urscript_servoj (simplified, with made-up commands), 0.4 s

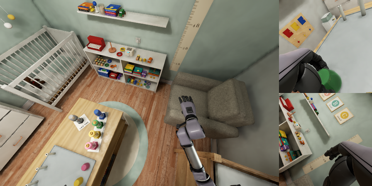R joints -25 12 128 -25 -43 16, 408 -370 1163, 42 -38 -82, 89 2 45, 96, tips 15 -12 123, 26 105 124, 5 106 125, -16 106 122, -40 102 103. L joints -42 24 72 -11 -54 141, -25 558 825, 0 0 -100, 50 -87 0, 43, tips 15 -17 124, 23 -75 125, 5 -74 125, -12 -41 58, -27 -38 53. Torso joints 784. Base. Camera 224 -13 1800, 48 -9 -87, -19 -98 0
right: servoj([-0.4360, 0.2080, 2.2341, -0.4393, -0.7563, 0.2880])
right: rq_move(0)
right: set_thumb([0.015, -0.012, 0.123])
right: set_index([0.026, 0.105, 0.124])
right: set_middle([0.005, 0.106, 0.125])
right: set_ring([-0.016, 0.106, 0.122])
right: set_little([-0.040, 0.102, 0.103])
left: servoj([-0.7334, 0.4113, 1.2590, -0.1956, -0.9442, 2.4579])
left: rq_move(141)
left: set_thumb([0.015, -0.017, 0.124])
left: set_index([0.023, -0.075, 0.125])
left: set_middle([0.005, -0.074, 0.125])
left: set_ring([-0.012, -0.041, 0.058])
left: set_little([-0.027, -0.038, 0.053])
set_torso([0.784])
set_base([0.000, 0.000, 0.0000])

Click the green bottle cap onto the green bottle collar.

left: servoj([-0.9110, 0.4911, 1.6286, -0.2423, -1.0717, 2.3601])
left: rq_move(180)
left: set_thumb([0.018, -0.050, 0.115])
left: set_index([0.022, -0.058, 0.121])
left: set_middle([0.005, -0.057, 0.119])
left: set_ring([-0.012, -0.043, 0.056])
left: set_little([-0.027, -0.039, 0.052])
set_base([0.000, 0.000, 0.0001])
